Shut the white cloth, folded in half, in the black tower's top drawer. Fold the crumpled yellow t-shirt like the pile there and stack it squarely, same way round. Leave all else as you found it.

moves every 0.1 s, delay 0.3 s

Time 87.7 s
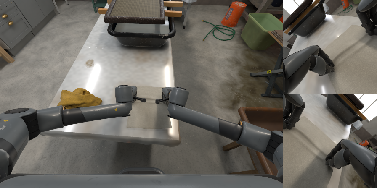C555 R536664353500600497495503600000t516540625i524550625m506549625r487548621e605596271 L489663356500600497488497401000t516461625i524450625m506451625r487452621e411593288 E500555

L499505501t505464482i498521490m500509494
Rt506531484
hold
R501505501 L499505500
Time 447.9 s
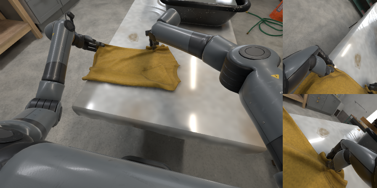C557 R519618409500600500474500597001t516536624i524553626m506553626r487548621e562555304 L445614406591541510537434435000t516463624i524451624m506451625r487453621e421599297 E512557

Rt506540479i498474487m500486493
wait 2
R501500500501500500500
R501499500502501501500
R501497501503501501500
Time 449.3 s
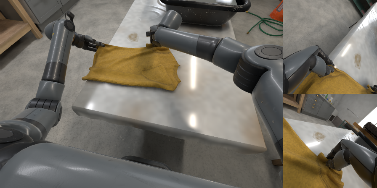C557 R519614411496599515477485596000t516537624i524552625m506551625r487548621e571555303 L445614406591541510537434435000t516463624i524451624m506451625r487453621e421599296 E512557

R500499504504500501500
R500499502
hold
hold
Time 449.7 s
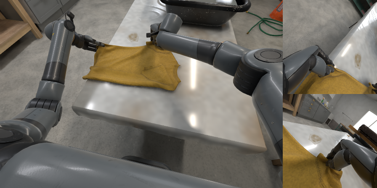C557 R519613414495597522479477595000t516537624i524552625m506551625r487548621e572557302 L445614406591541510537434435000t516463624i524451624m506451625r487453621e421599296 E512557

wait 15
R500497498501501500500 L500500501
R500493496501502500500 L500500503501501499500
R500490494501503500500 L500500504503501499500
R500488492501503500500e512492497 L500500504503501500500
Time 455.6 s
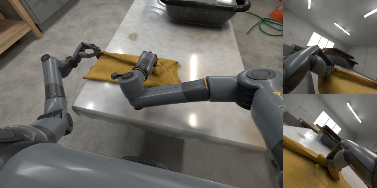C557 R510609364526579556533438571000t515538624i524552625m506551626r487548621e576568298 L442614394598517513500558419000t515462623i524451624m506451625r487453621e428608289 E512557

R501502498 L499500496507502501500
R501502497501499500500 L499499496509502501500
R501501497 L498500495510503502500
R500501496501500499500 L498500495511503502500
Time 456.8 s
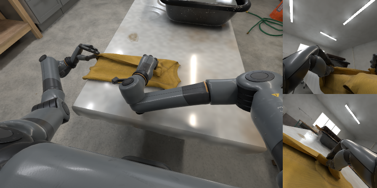C557 R511611361526577559532436570000t515538624i524552625m506551626r487548621e577569298 L441614389597520510489582444000t515462623i524451624m506451625r487453621e425601297 E512557

R500500500
Rt507538480 Lt507463480
Rt505527487i499484493m500494495r500506500 Lt505473487i499513493m500505495r500495500
Rt502505497i500503499m500509499r499513500 Lt503495497i500495500m500490500r499490500
Rt502488500i501515500m500517499r498521500 Lt502510500i502484501m500485500r498481500
Rt501484500i502517499m500517499 Lt502514500i502481500m500486499
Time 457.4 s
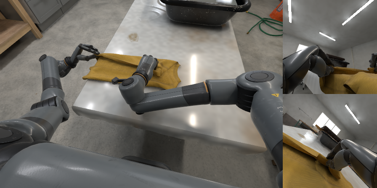C557 R511611361526577559532436570000t515538624i524552625m506552626r487548621e577569298 L441614389597520510489582444000t515462623i524451624m506451625r487452621e425601297 E512557

Rt501481501i502518498r499511500 Lt502517501i502482499m500487499r499489500
Rt500492500i501508499m500505500 Lt500508501i501492500m500493500
Ri500501500m500501500 Lt500502501i500499500m500497501r500498500
Rt500502501
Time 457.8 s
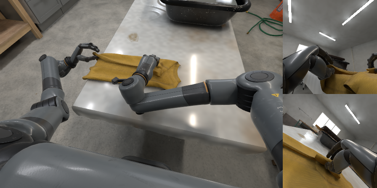C557 R511611361526577559532436570027t517525623i525568625m506569624r486568621e577569298 L440614389597520510489582444023t517473623i525433625m506435624r486434621e425601297 E512557

Rt500501500m500499500 Lt500498500
Rt500501500
hold
hold
hold
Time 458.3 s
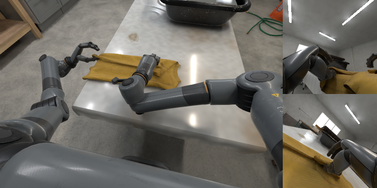C557 R511611361526577559532436570029t517524623i526570625m506569624r485570621e577569298 L440614389597520510489582444026t517475624i525432625m506432625r486432621e425601297 E512557

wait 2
R499500498500499500500 L498500500
R498499496 L495500500
R497498494 L492499500
R496497493499499500500 L490499500
R495495492 L488498499
R496492491499499500500e500494502 L486497499
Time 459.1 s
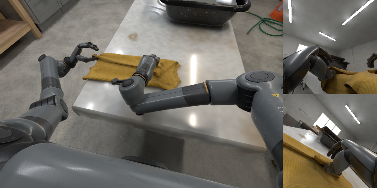C557 R510610360526577559531436570029t517524623i526570625m506569624r485570621e577569298 L439615389597520510489582444026t517475624i525432625m506432625r486432621e424600298 E512557

R497490490 L486498498500499500500
R498489491499499501500 L485497497
R498489492 L485497496
R499487493499499500500 L485496497501500501500
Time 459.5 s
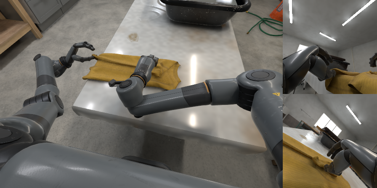C557 R508608356525577558530437571029t517524623i526570625m506569624r485570621e577568298 L433614389597520510489582444026t517475624i525432625m506432625r486432621e421596300 E512557

R500486493498496500500 L485495496503500504500
R503484492497494501500 L484492495505500507500
R507481492497493501500 L485488494507501510500
R510478492497492501500e522482495 L485485492507501511500
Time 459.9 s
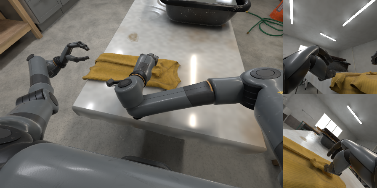C557 R508602352522579557528439574029t517524623i526570625m506569624r485570621e579566298 L426612387597522511487583445026t517475624i525432625m506432625r486432621e417593300 E512557

R513474492496492501500 L484482491507501511500
R516472491496493500500 L483480490507500510500
R519470491497493500500 L483477489508500510500
R521468492497492501500e535479480 L483476488508501510500
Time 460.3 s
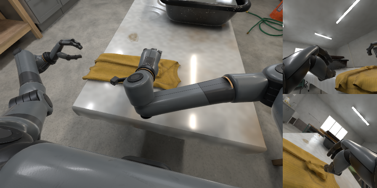C557 R511593348514582555520443580029t517524623i526570625m506569624r485570621e590559295 L419606384592536513473585454026t517475624i525432625m506432625r486432621e413593297 E512557

R521469493497493501500e532478479 L485477488506501509500
R519472493497494501500 L487480490505500508500
R515477495498496500500 L489484492504500506500
R511483497499497500500 L492487494503501505500
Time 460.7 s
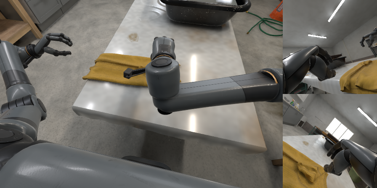C557 R520579345508585552512448584029t517524623i526570625m506569624r485570621e604550288 L411596379586548517460584464026t517474624i525432625m506432625r486432621e409593293 E512557

R506491499 L496494497
L499499499501500500500
hold
hold
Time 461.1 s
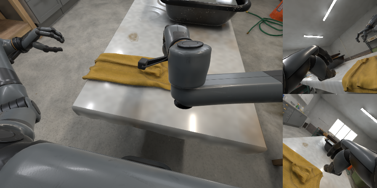C557 R525572343505586550508450586029t517524623i526570625m506569624r485570621e611546281 L408591377582554519453582468026t517474624i525432625m506432625r486432621e406592292 E512557

hold
R499504505497500500500
R497508510494500501500
R495511516492500501500
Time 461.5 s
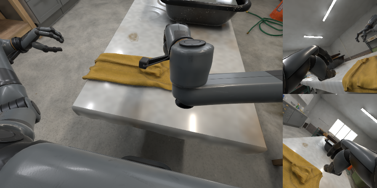C557 R525572343505586550508450586029t517524623i526570625m506569624r485570621e611546281 L408591377582553520454583468026t517474624i525432625m506432625r486432621e407593292 E512557

R494513520490501501500e489500511
R493516522488501502500e487499513
R492519523487501502500
R493521523486501502500
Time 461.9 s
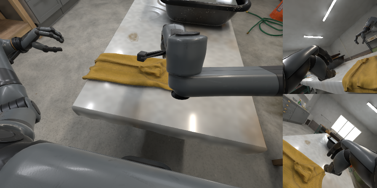C557 R523577350504592539509460591029t517524623i526570625m506569624r485570621e607547285 L408591377582553520454583468026t517474624i525432625m506432625r486432621e407593292 E512557

R493521521486501502500
R493521517486501502500
R494520514486500502500
R494521510487500502500
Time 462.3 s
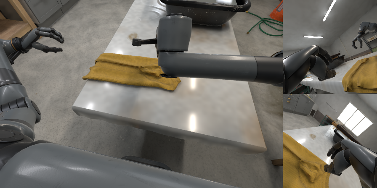C557 R519586359502598519511481598029t517524623i526570625m506569624r485570621e601549290 L408592377582553520454583468026t517474624i525432625m506432625r486432621e407593292 E512557

R494522507487501502500
R495523505488501502500e489504506
R495524504489501502500
R496524503489501502500
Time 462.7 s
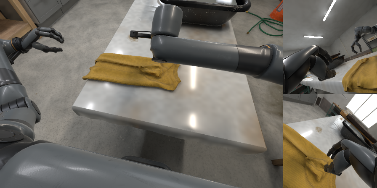C557 R516596363500600498513502599029t517524623i526570625m506569624r485570621e594551294 L408592377582553520454583468026t517474624i525432625m506432625r486432621e407593292 E512557

R496524503489501502500
R498519502490500501500
R499514500492500501500
R499509496495500501500
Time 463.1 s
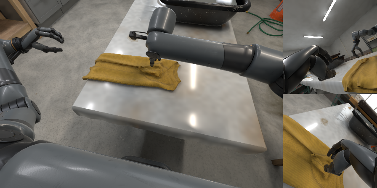C557 R514607364497598480514520597029t517524623i526570625m506569624r485570621e589555297 L408592377582553520454583468026t517474624i525432625m506432625r486432621e407593292 E512557

R498506491
R498503487
R498502485
R497502485
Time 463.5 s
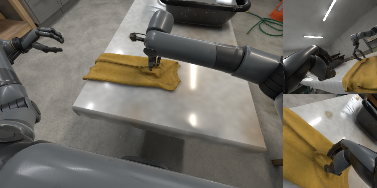C557 R513611362496596472513528595029t517524623i526570625m506569624r485570621e587557297 L408592377582553520454583468026t517474624i525432625m506432625r486432621e407593292 E512557

R498501486
R498500487
R498500487e503498499
R498500487e505496498
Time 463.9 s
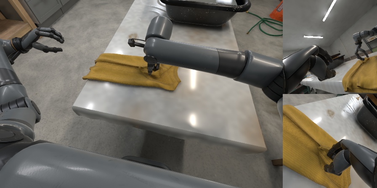C557 R512612355496596472513528595029t517524623i526570625m506569624r485570621e590558296 L408592377582553520454583468026t517475624i525432625m506432625r486432621e407593292 E512557

R498500487e504499498
R498500487
R498500487
R499500486
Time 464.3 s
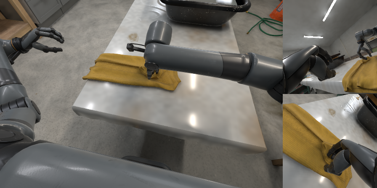C557 R512612350496596473513528595029t517524623i526570625m506569624r485570621e592557295 L408592377582553520454583468026t517474624i525432625m506432625r486432621e407593292 E512557

R498500485
R498499484
R498498483
R498496482
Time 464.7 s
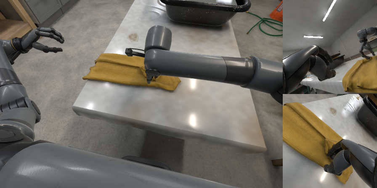C557 R511612344496596472513528595029t517524623i526570625m506569624r485570621e593558294 L408592377582553520454583468026t517475624i525432625m506432625r486432621e407593292 E512557

R498494483
R499493486501500499500
R501491488504499499500
R505485490508498499500
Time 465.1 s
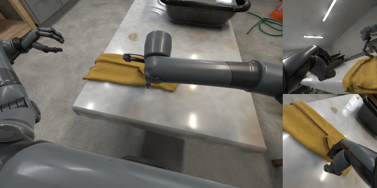C557 R510611336496596473513528595029t517524623i526570625m506569624r485570621e595558293 L408592377582553520454583468026t517474624i525432625m506432625r486432621e407593292 E512557

R510479491512497499500
R516473491514496499500e521483487
R520468490513496498500e523482484
R521466491512496498500e524484481
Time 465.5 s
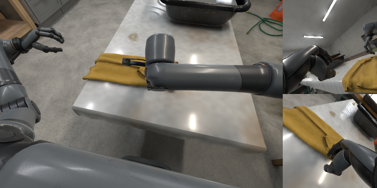C557 R512604332498599484511516598029t517524623i526570625m506569624r485570621e600556290 L408592377582553520454583468026t517474624i525432625m506432625r486432621e407593292 E512557

R520469492510497499500e520487482
R516475495507498499500e515501485 L500500500
R509482497505497499500e501542492
R508489499504499499500e492564494
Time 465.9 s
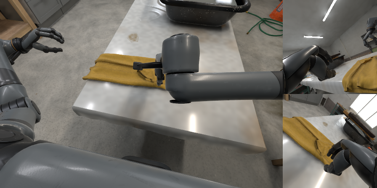C557 R521590329500600503506497600029t517524623i526570625m506569624r485570621e610549282 L408592377582553520454583468026t517474624i525432625m506432625r486432621e407593292 E512557

R507496500e492541496
hold
hold
hold
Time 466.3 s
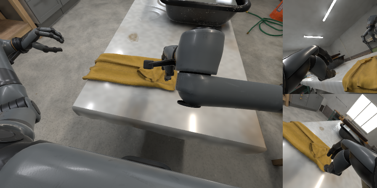C557 R524585328500600509504491600029t517524623i526570625m506569624r485570621e609566279 L408592377582553520454583468026t517474624i525432625m506432625r486432621e407593292 E512557

E506498
E527489
E559477
E593464
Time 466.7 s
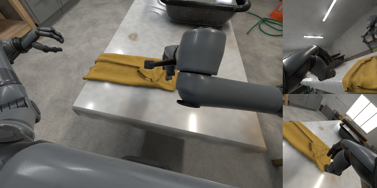C557 R525584328501600509504491600029t517524623i526570625m506569624r485570621e609566279 L408592377583553519454583468026t517474624i525432625m506432625r486432621e407593292 E512557

E618455
E630451
E625453
E604461
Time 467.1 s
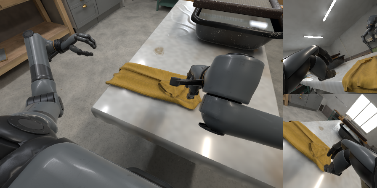C550 R555587313504600508536491593029t517524623i526570625m506569624r485570621e618569239 L461594398584553491446583485026t517474624i525432625m506432625r486432621e431595318 E531549

E570473
hold
hold
hold
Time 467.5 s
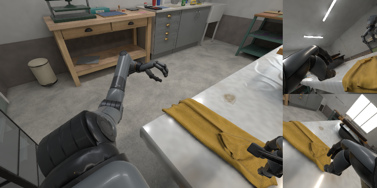C539 R586590278507600505575491566029t517524623i526570625m506569624r485570621e609572183 L542597396571553454445583512026t517475624i525432625m506432625r486432621e479599339 E559539

hold
hold
hold
hold
R500499500 L500498500
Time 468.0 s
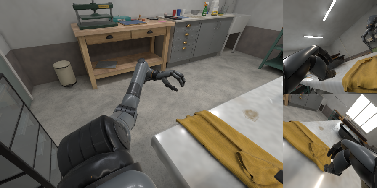C538 R589591273507600505578491562029t517524623i526570625m506569624r485570621e606573177 L550598394568553450446583514026t517474624i525432625m506432625r486432621e485599340 E562538

R500495500e500496500 L500495500e497494501
R500490500e500491500 L500490500e497488501
R500486499e500486499 L499486500e499485500
R500483499e500483500 L500483500e500482500
R500478500e500480501 L500479499e500480500
R500475500e501477502 L500474499e500478500
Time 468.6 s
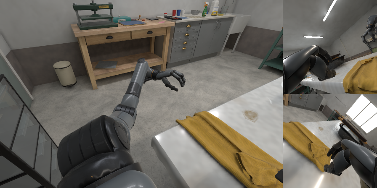C538 R589591273507600505578491562029t517524623i526570625m506569624r485570621e606572177 L550598394568553450446583514026t517475624i525432625m506432625r486432621e484598340 E562538

R499474500e501476501 L500474500e500478500
R500476500e501478501 L500476500e500478501
R500479500e500479500 L500478500e500479500
R500480499e500479500 L500479500e500479500
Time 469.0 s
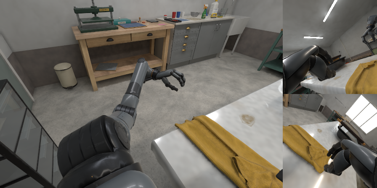C538 R589590273507600505578491562029t517524623i526570625m506569624r485570621e606571178 L550597394568553450446583514026t517474624i525432625m506432625r486432621e484598340 E562538

R500479499e500479500 L500479500e500479500
R500480500e500480500 L500480500e500479500
R500480500e500480500 L500480500e500479500
R500481500e500480500 L500480500e500480500
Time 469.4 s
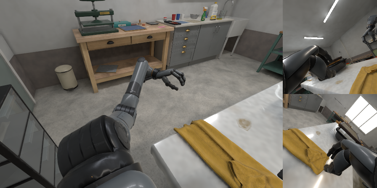C538 R589589273507600505578491562029t517524623i526570625m506569624r485570621e606571178 L550596394568553450446583514026t517475624i525432625m506432625r486432621e484597340 E562538

R500481500e500480500 L500481499e500481500
R500479500e500480500 L500480499e500480500
R500478500e500479500 L500478500e500479500
R500480499e500479500 L500479500e500479500
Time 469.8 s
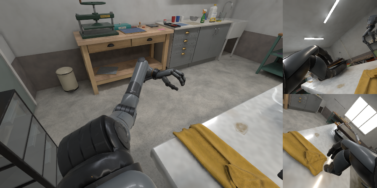C538 R589589273507600505578491562029t517524623i526570625m506569624r485570621e606571178 L550596394568553450446583514026t517474624i525432625m506432625r486432621e484598340 E562538

R500480499e500480500 L500479500e500479500
R500479500e500479500 L500479500e500479500
R500479500e500479500 L500479500e500479500
R500480500e500479500 L500480500e500479500
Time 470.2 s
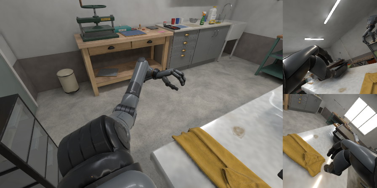C538 R589589273507600505578491562029t517524623i526570625m506569624r485570621e606571178 L550596394568553450446583514026t517475624i525432625m506432625r486432621e484597340 E562538

R499479500e500479500 L500479500e500479500
R500479500e500479500 L500479500e500479500
R500480500e500480500 L499480499e500480500
R500480500e500480500 L500479499e500480500
